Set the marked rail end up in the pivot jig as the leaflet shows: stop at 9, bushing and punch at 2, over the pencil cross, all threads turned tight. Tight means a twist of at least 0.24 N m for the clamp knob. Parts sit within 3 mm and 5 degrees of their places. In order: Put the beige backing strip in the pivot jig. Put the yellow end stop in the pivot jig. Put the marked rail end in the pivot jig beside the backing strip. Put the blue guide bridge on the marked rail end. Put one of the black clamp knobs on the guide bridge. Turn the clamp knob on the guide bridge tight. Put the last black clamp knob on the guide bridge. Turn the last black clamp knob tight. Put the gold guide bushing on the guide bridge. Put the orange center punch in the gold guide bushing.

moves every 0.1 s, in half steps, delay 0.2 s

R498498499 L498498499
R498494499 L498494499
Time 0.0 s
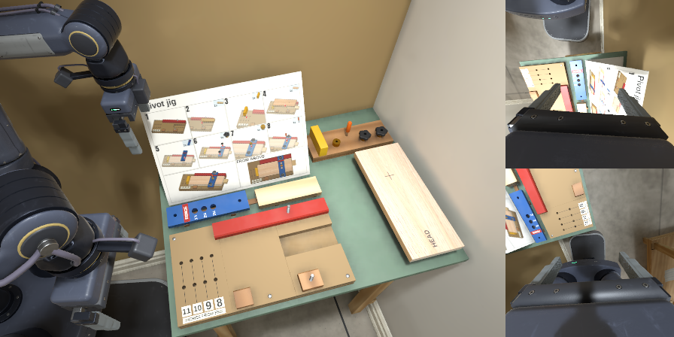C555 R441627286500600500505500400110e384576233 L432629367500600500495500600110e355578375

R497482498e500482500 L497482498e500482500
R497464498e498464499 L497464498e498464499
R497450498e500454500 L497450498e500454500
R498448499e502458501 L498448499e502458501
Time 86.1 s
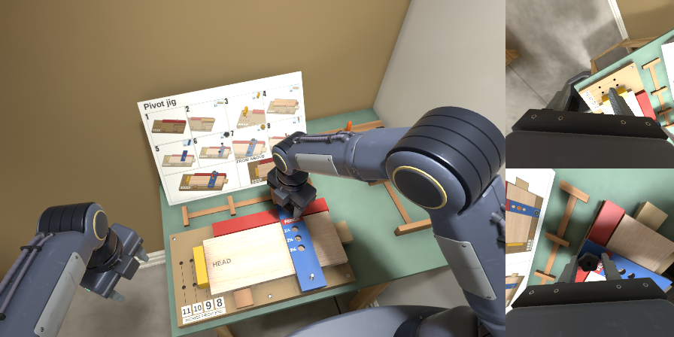C555 R513686348501600500578500438044e548573303 L431661298500600500538500592073e439574225

R503500499500378500500
R501498498500380500500
R501498498500380500500
R504498498500378500500
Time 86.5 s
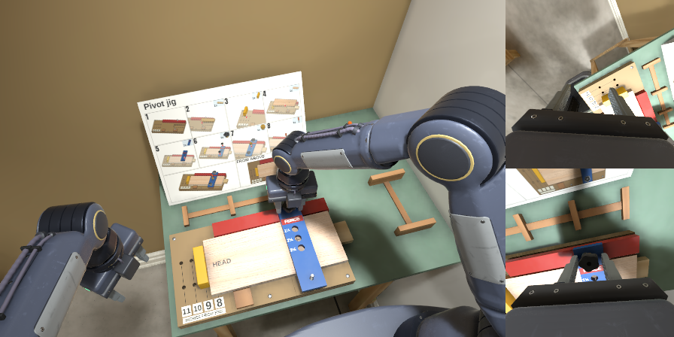C555 R513686348500600500597500523044e556573311 L431661298500600500538500592073e439574225

R504498498498380499500
R503500499498380499500
R503500499500380500500
R503498499499380502500
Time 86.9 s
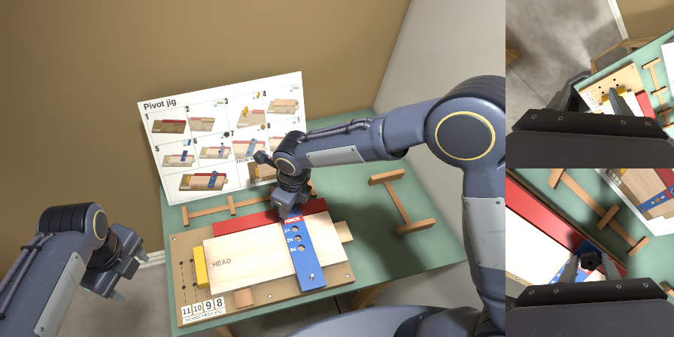C555 R513686348501600500543500590044e563575318 L431661298500600500538500592073e439574225

R501498498500378500500
R501500498500380500500
R502500497500380500500
R503500499500380500500
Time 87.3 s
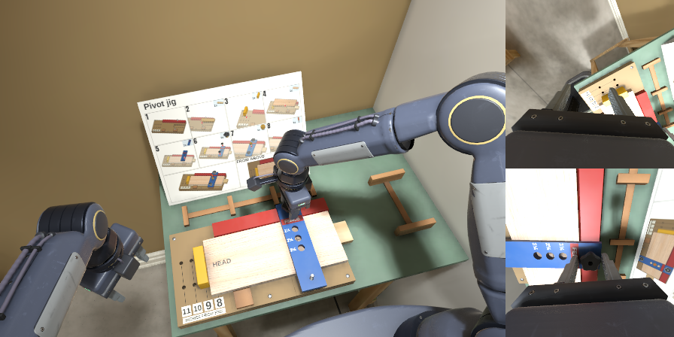C555 R513686348501600500456500590044e569578325 L431661298500600500538500592073e439574225

R503498499500378500500
R503498499499378502500
R504500498498380499500
R501500498500386500460
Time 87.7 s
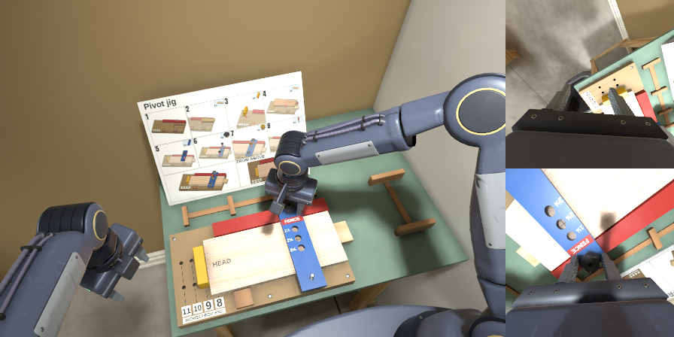C555 R513686348501600500402500522044e575583330 L431661298500600500538500592073e439574225

R501498498500430500460
R504498498500474500460
hold
hold
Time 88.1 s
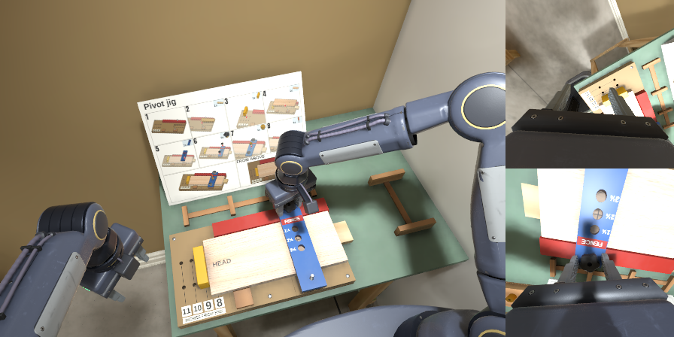C555 R513686348501600500413501450044e579587335 L431661298500600500538500592073e439574225

R503498499500502500465
hold
hold
R503498499500550500500
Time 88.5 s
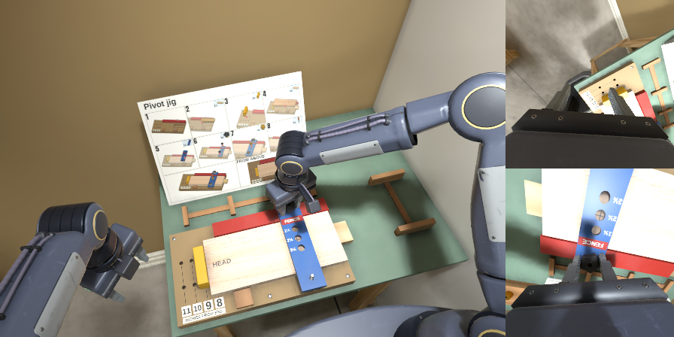C555 R513686348501600500414501449034e579587335 L431661298500600500538500592073e439574225

R503498499500600500500
R503498499502622501500
R503498499502620501500
R503498499500622500500
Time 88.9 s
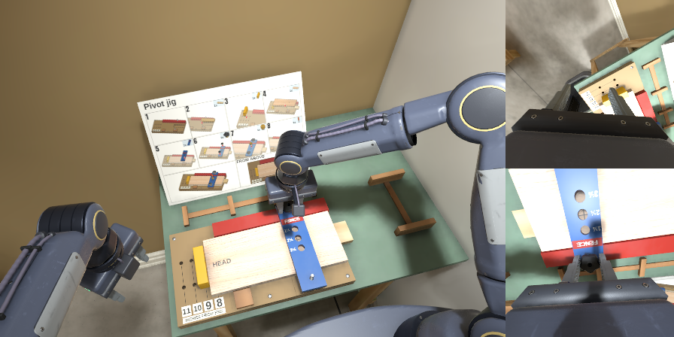C555 R513686348501600500400501492034e577585333 L431661298500600500538500592073e439574225

R504498500500624500500
R505498499502622501500
R505500499503624499500
R505500499501622498500
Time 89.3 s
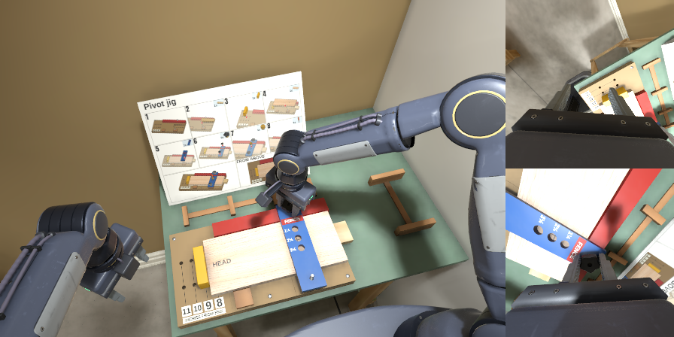C555 R512686348500600500424500565034e572581328 L431661298500600500538500592073e439574225

R507500497500622500500
R507500497500622500500
R507500497501620498500
R508500495501620498500
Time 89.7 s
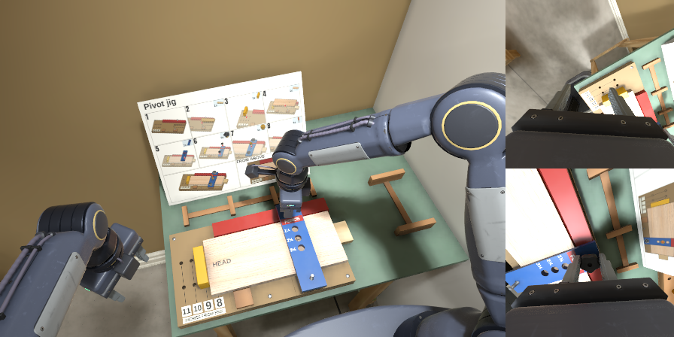C555 R512686348500600500515500599034e566577322 L431661298500600500538500592073e439574225

R506500494501624498500
R506500494499622497500
R506500494498622499500
R506500494500622500500
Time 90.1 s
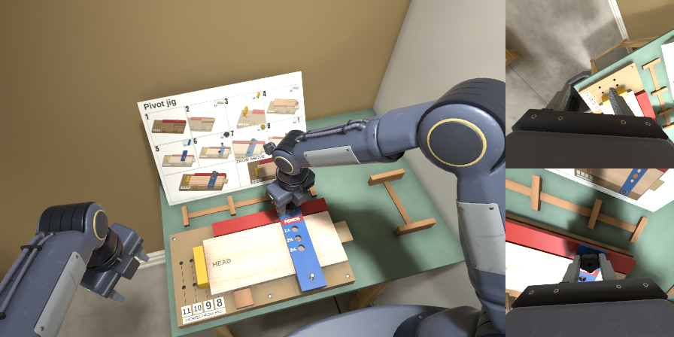C555 R512686349500600500587500550034e560574315 L431661298500600500538500592073e439574225

R504500493500622500500
R504500493500620500500
R504500493500620500500
R502500492500622500500
